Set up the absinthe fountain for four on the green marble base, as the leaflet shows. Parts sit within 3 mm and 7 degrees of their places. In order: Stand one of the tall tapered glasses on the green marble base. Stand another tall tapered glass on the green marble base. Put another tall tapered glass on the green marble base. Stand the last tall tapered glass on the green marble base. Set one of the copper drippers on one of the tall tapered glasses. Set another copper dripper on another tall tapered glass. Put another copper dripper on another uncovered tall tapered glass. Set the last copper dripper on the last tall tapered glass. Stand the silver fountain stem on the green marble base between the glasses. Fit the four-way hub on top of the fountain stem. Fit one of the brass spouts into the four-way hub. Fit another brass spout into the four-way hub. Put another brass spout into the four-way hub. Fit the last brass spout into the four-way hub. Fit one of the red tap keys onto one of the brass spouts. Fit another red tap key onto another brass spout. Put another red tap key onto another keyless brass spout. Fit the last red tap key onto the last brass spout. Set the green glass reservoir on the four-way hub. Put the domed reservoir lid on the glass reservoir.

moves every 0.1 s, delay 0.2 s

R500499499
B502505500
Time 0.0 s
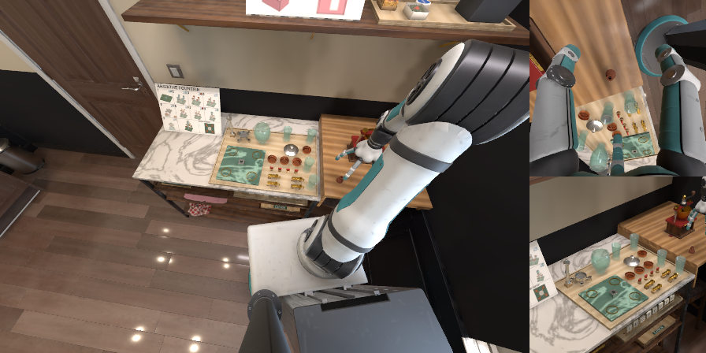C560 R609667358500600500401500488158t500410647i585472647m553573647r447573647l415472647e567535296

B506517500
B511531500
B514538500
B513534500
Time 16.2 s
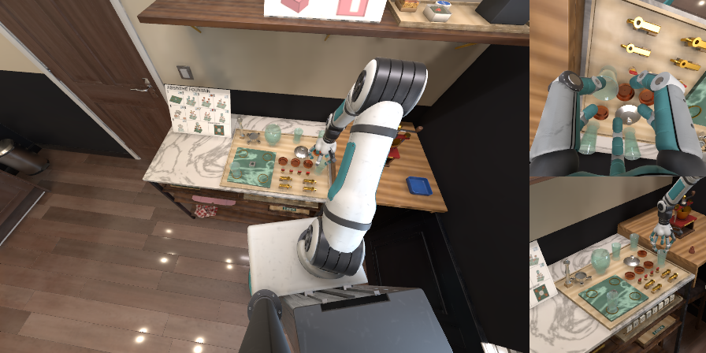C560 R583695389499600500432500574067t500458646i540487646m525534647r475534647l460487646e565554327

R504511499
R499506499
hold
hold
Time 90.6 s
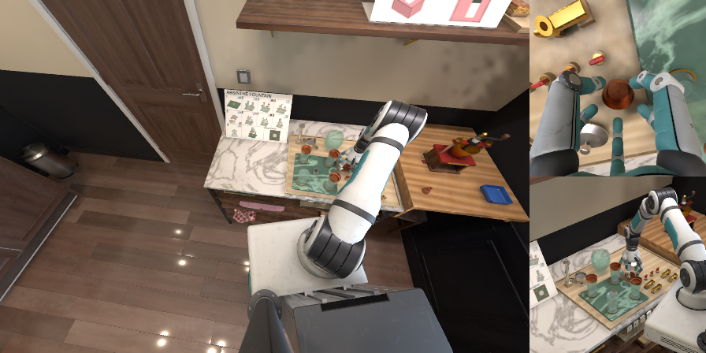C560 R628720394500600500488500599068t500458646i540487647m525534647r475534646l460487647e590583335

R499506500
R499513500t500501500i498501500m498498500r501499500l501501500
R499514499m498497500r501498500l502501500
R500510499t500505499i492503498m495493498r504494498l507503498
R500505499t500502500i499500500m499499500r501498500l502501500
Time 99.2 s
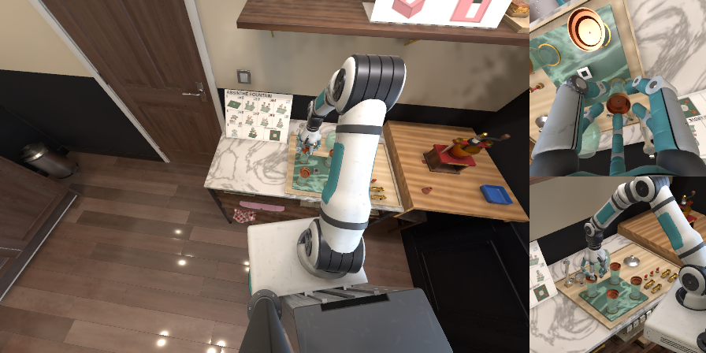C560 R560684404500600500488500599047t500468646i530490646m518526646r482525646l471490646e553555330

R503489553t500502499i498500499m499498499r501498499l503501499
R503490552t500504499i494501498m496495498r504495498l506502498
R503492547t500499501i499500500m500501501r500501501l499500500
R502494542i502500501m501502501r499502501l496499501
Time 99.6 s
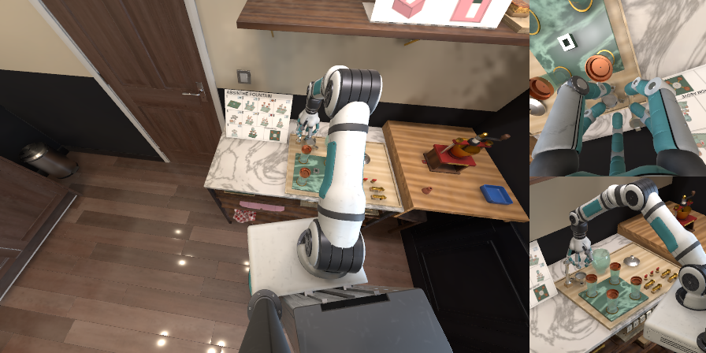C560 R561679428500600500488500599043t500470646i529491646m518524645r483523645l473491646e553569340

R502499535i504499502r497504502
R502505527
R501509516
R501510506
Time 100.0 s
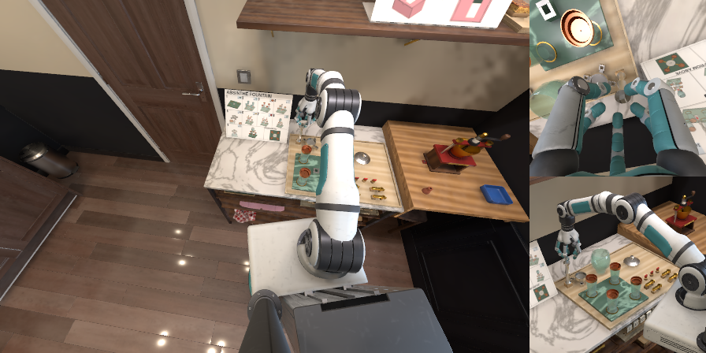C560 R562679445500600499488501599045t500469647i529491646m518524646r482524646l471491646e554587349

R501507500
R501503498500501500500
hold
hold
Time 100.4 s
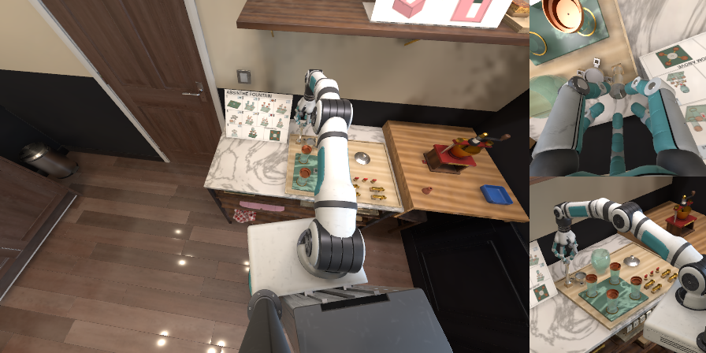C560 R562682448500600500488500599046t500469647i529491646m518525646r482525646l470491647e554592350

R500499499
R500503499
R500509498
R500515498
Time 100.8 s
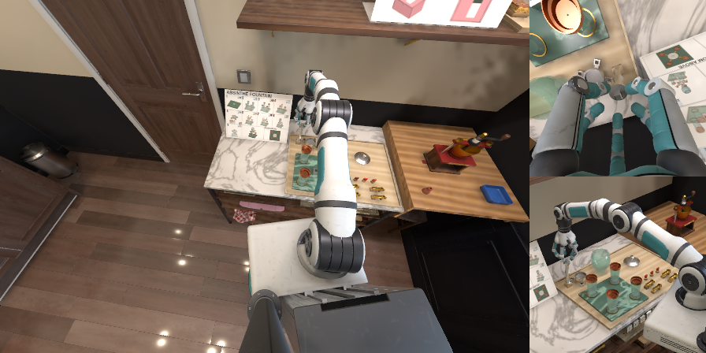C560 R562683448500600500489500599046t500469647i529491646m518525646r482525646l470491647e554592350

R500517499t500502500i499500500r501499500l502500500
R500514499t500501500l501500500
R500508499t500506498i492503497m495494498r505493497l508503497
R500503498t500501500i499500500m500500501r501499500l501500500
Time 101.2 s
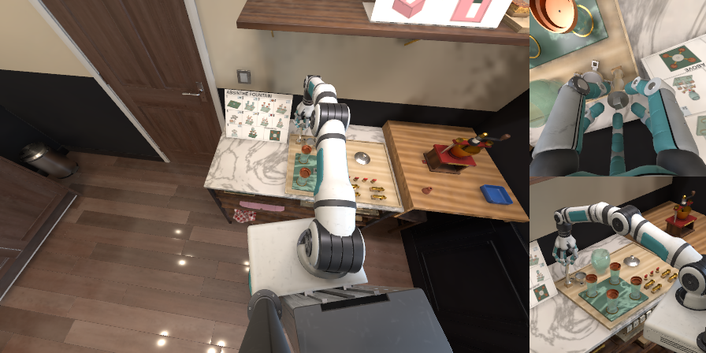C560 R562690448500600499489501599044t500470647i529491646m518525646r482524646l471491647e554596351

Rm500500501
Rt500506498i493502497m496494497r505494497l508502497
R501499499t500512494i484505492m490486492r510486492l516505492
Rt500518491i477508487m486480487r514480487l524508487
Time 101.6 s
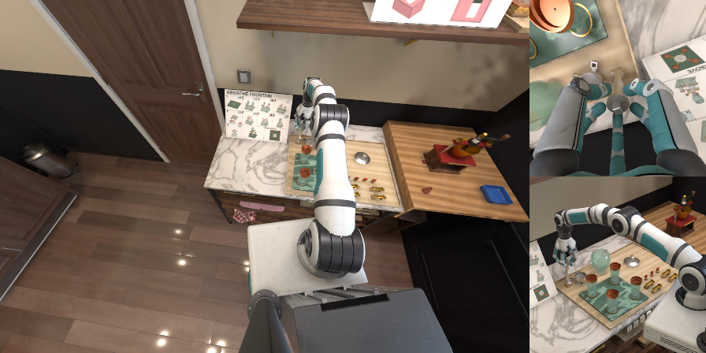C560 R562691448500600500489500599039t500472646i526491646m516523646r484522646l474491646e554596351

Rt500517491i476508486m486480486r515480486l524508486
Rm486481487r514480486l523508486
hold
hold
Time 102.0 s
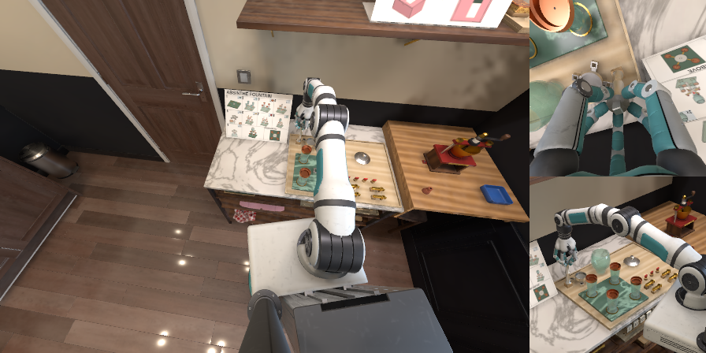C560 R562692448500600500489500599030t500477644i522492644m514519644r487519644l479493644e554597351

hold
hold
R500497498
hold
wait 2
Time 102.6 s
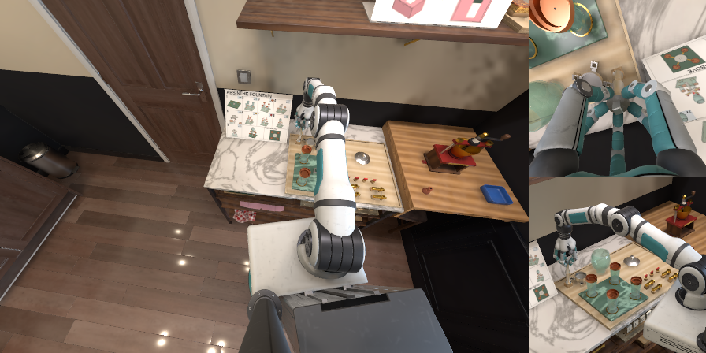C560 R562691448500600500489500599030t500477644i522492644m514519644r487519644l479493644e554596351

R500492498
R500486498
R500481499
R500477499
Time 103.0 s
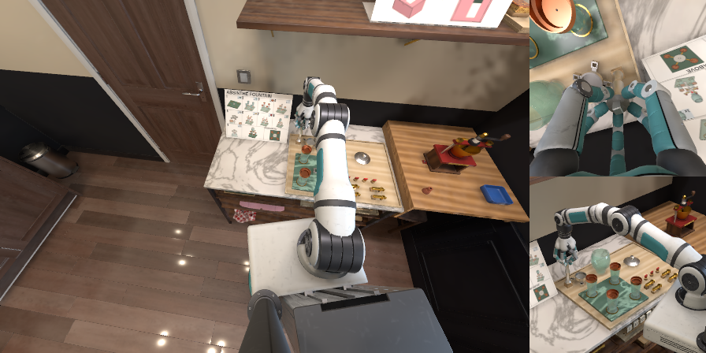C560 R562689447500600500489500599030t500477644i522492644m514519644r487519644l479493644e554594351

R501467498
R501457496
R504452489
R506453480500501500500
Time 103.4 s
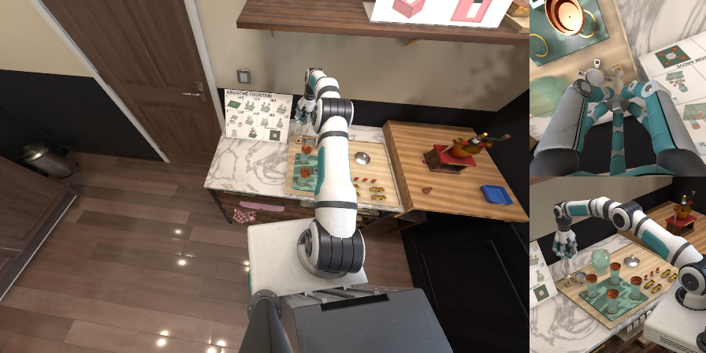C560 R562676447500600500489500599030t500477644i522492644m514519644r487519644l479493644e554587348

R510460470
R513469461499501500500t500515492i477509486m485482487l523506486
R515479455499501500500
R516486452
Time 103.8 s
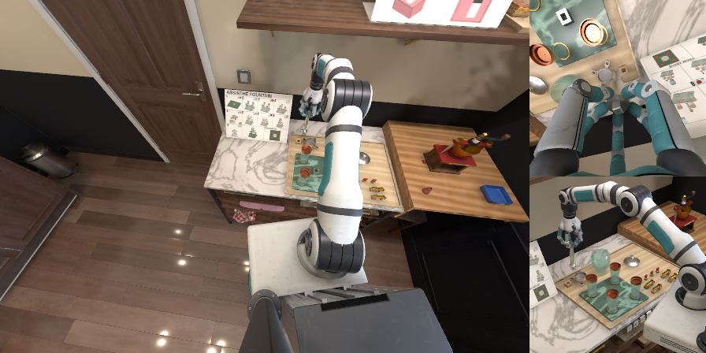C560 R566659435500600500490500600030t500477644i522493644m514519644r487519644l479493644e555566338

R516492450500502500500
R516496450
R516500450499501500500
R516503451499501500500
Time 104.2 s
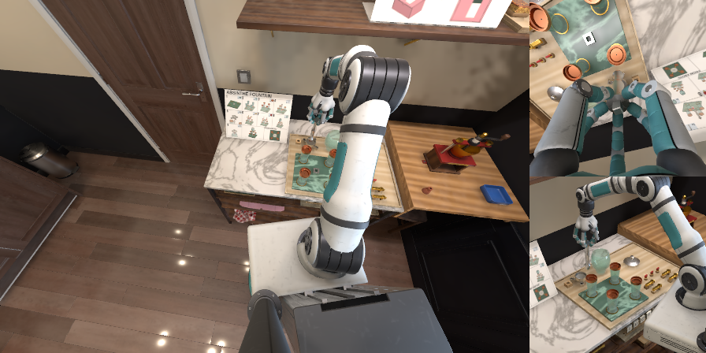C560 R573656415500600501492499600030t500477644i522493644m513519644r487518644l479493644e557550323

R516510452499501500500
R515518455499501500500
R512529464499501500500
R509536473499501500500
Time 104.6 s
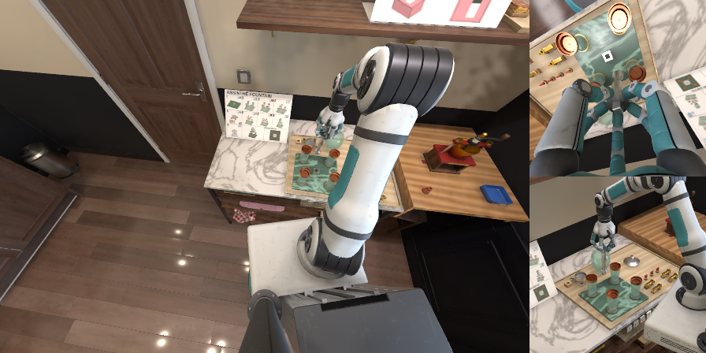C560 R579661394500600500494500600030t500477644i522493644m513519644r487518644l479493644e558542312

R505537484
R502531492
R501522496
R500512498i477508486m487482487l522508486
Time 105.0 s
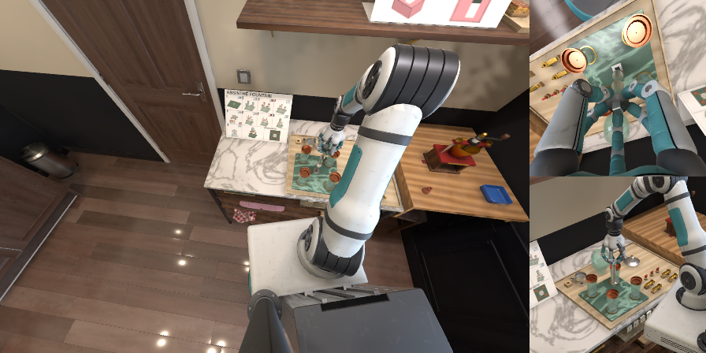C560 R581676387500600499495501600030t500477644i522493644m513519644r487518644l479493644e561544316

R500504499
hold
hold
hold
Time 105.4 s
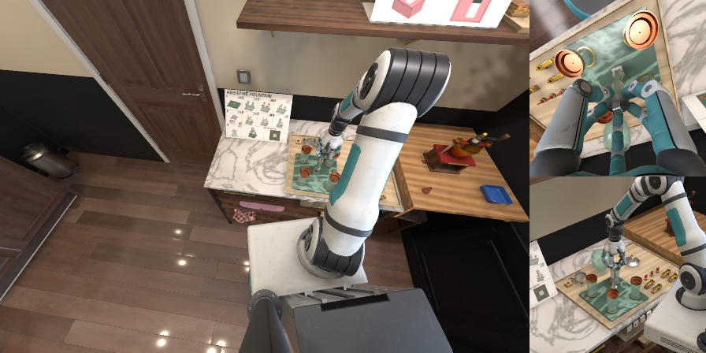C560 R581680386500600499495501600030t500477644i522493644m513519644r487518644l479493644e561546318

hold
hold
R500499500
hold
R500499499
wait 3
R500501499
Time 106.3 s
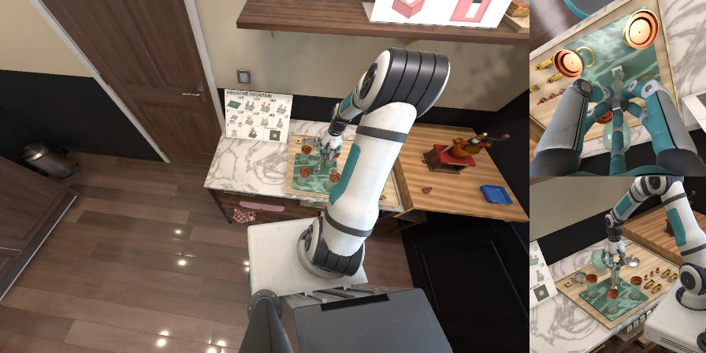C560 R581680387500600499495501600030t500477644i522493644m513519644r487518644l479493644e561546318

R500503499
R500504499
R501504499
R501504499
R500504499
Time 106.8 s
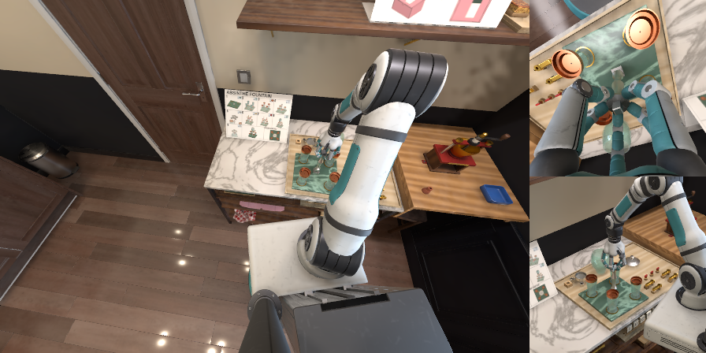C560 R581682387500600499495501600030t500477644i522493644m513519644r487518644l479493644e562547319

R500504498
R500504498
R500504499
R500504499
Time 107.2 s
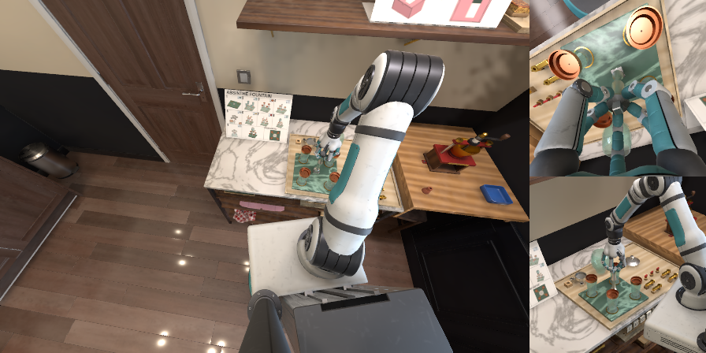C560 R582685387500600499495501600030t500477644i522493644m513519644r487518644l479493644e562548320

R500504499
R500503499
R500501499
hold
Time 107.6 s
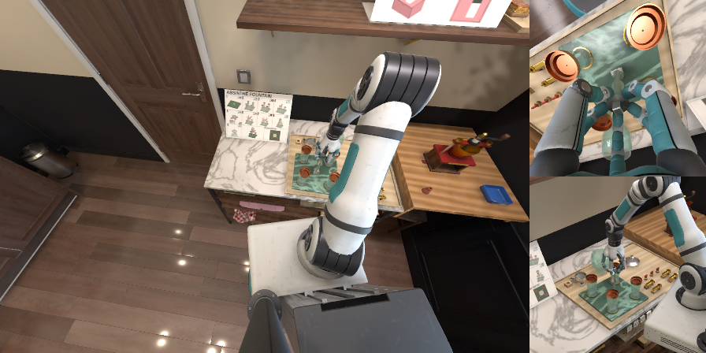C560 R581687387500600499495501600030t500477644i522493644m513519644r487518644l479493644e563549321

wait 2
R500500499t500511495i482506490m489486491r511485490l517505490
Rt500504498i493502497m496495497r504495497l506502497
Rt500499500i500500501m500501500r500500501l500500501
Ri501500500r500501500l499500500
Rt500499500m500501500
Ri501500499m501500500r500501499l500500499
Rt500499499m501501499r499501499l499500499
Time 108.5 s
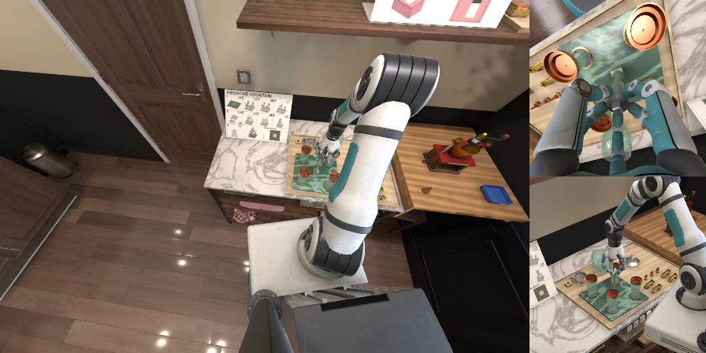C560 R581688387500600499495501600033t500475645i524492645m514520645r486520645l477492645e563549322

Rm501501500
hold
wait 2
R501491499
R501482499t500498501i502499500m501501500r499502501l498499501
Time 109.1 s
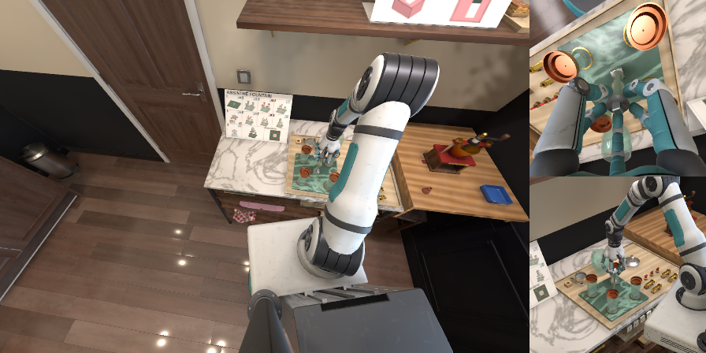C560 R581688387500600499495501600036t500474644i524492644m515521644r485521644l476492644e563549322

R500474500t500492502i508498501m504506501r495506502l492497502
R500470503501499500500t500487502i512496502m507510501r492510502l488496502
R500476513500497500500t500485502i515495502m509512502r491512502l485495502
R500487524500496500500t500487501i513496501m508511501r492511501l487496501
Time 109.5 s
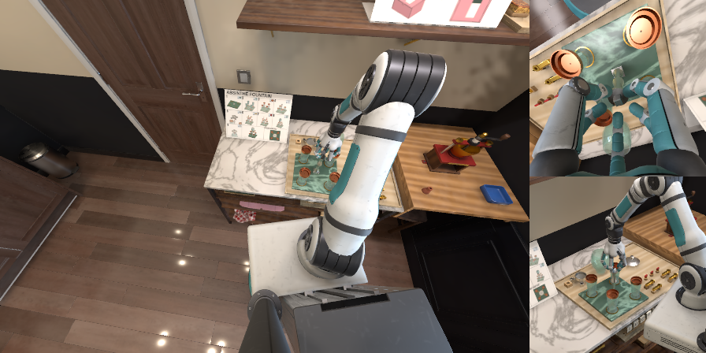C560 R582681387500600499495501600040t500472645i526491644m516523645r484523645l474491645e562546318

R500501536500493500500i509497501l491497501
R500512544500491500500r497505500
R500521547500490500500
R500524546501489501500m501501500
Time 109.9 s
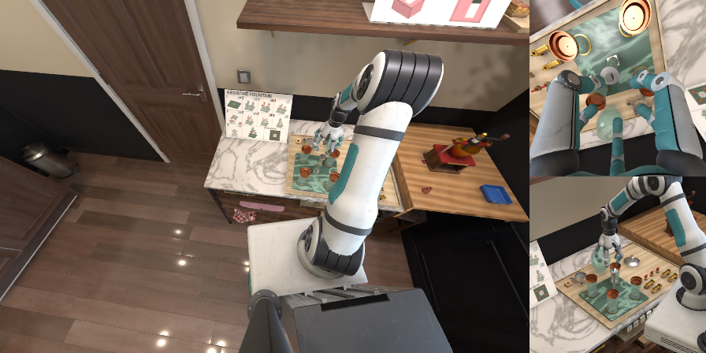C560 R582676400500600499486501599072t500455646i542486646m526536646r474535646l458486647e562552325

R500526544501488501500l499500500
R500526544501488500500
R499529544501488499500
R499531542502489499500
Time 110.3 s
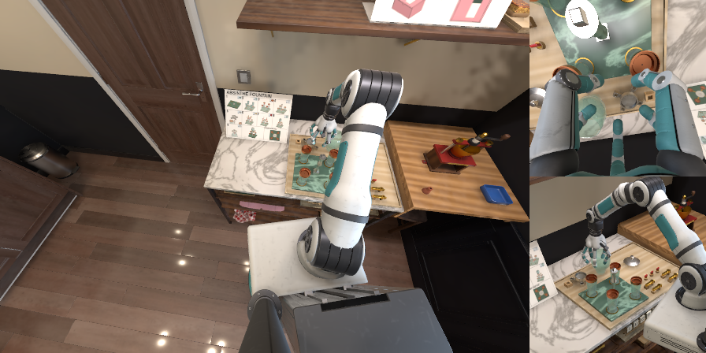C560 R582687420499600498469501595075t500455646i543486647m527537646r473537646l457486647e563571340

R500534537502490500500
R500536532501491500500
R500536522501493500500
R500533512501495500500
